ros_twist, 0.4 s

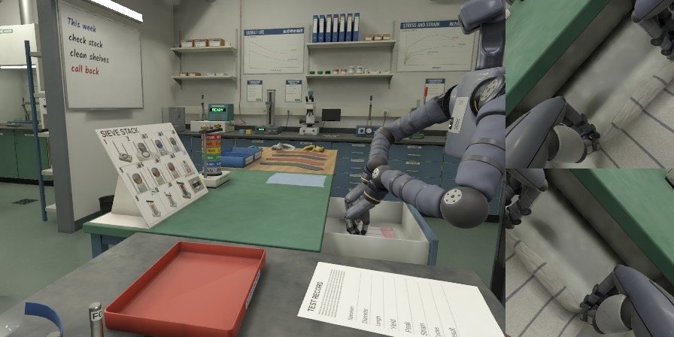R 399 -88 725, -21 -4 -98, 96 21 -21, 0, tips 13 39 125, 20 50 126, 3 50 126, -12 47 122, -27 49 110. L 399 102 725, -20 4 -98, -96 20 21, 0, tips 15 -40 125, 21 -52 126, 5 -50 127, -13 -47 122, -28 -49 110. Base. Camera 469 1260 1150, 25 -95 -18, -97 -26 1

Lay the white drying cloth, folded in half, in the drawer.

right_twist: {linear: {x: 0.037, y: -0.001, z: -0.021}, angular: {x: 0.00, y: 0.00, z: 0.00}}
right_gripper: {position: 0.000}
right_thumb: {thumb_x: 0.000, thumb_y: 0.000, thumb_z: 0.000}
right_index: {index_x: 0.000, index_y: 0.000, index_z: 0.000}
right_middle: {middle_x: 0.000, middle_y: 0.000, middle_z: 0.000}
right_ring: {ring_x: 0.000, ring_y: 0.000, ring_z: 0.000}
right_little: {little_x: 0.000, little_y: 0.000, little_z: 0.000}
left_twist: {linear: {x: 0.035, y: 0.000, z: -0.020}, angular: {x: 0.00, y: 0.00, z: 0.00}}
left_gripper: {position: 0.000}
left_thumb: {thumb_x: 0.000, thumb_y: 0.000, thumb_z: 0.000}
left_index: {index_x: 0.000, index_y: 0.000, index_z: 0.000}
left_middle: {middle_x: 0.000, middle_y: 0.000, middle_z: 0.000}
left_ring: {ring_x: 0.000, ring_y: 0.000, ring_z: 0.000}
left_little: {little_x: 0.000, little_y: 0.000, little_z: 0.000}
cmd_vel: {linear: {x: 0.000, y: 0.000}, angular: {z: 0.000}}
